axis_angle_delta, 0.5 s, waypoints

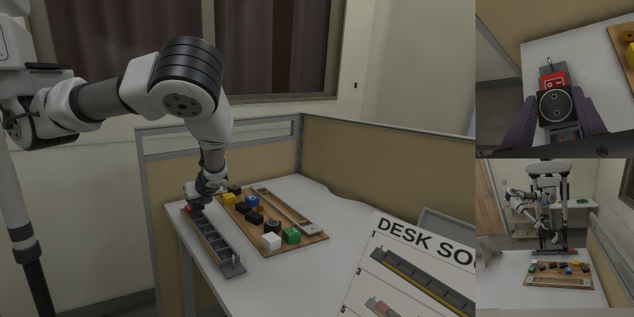R 592 120 94, 2 76 -65, 100 -4 -1, 41. Base. Camera 326 -648 480, 46 84 -29, 87 -49 -1

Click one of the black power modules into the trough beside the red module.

position: -0.4 0.3 -0.3; rotation: -0.11 0.14 0.98 1.6; gripper: 3.1
base: 0.0 0.0 0.0
